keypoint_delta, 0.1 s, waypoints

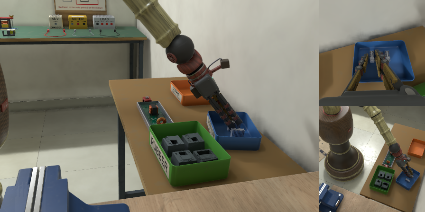R 244 404 857, 64 77 0, 0 0 -100, 24. Camera 451, 2 40 92, 100 -4 0

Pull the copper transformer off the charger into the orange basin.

R490462500500500527500500475
